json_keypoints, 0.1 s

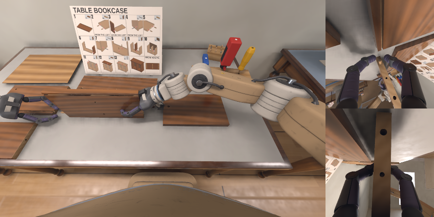R 391 158 64, 1 85 -53, -100 1 0, 10, tips 0 -12 145, 0 15 146. L 390 459 30, 26 -62 -74, 94 -2 34, 18, tips 0 18 145, 0 -16 147. Base. Head 1 55. Camera 103 4 481, 57 0 -82, 1 -100 0
{"right": {"points": [390.4, 56.2, 127.8, 406.5, 158.0, 64.5, 376.1, 158.2, 64.5], "thumb": [0.0, -12.4, 145.0], "index": [0.0, 14.6, 146.0]}, "left": {"points": [358.5, 533.6, 118.5, 407.5, 458.7, 36.5, 371.8, 459.3, 23.4], "thumb": [0.0, 18.1, 145.5], "index": [0.0, -16.5, 146.8]}, "base": [0.0, 0.0, 0.000], "head": [0.010, 0.966]}

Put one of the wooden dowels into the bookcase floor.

{"right": {"points": [390.4, 56.2, 128.7, 401.3, 157.9, 65.1, 381.3, 158.0, 65.1], "thumb": [0.0, 24.7, 118.2], "index": [0.0, -37.3, 102.0]}, "left": {"points": [358.4, 535.4, 119.0, 408.7, 461.0, 36.9, 371.1, 461.5, 23.2], "thumb": [0.0, 19.2, 145.7], "index": [0.0, -18.1, 147.2]}}
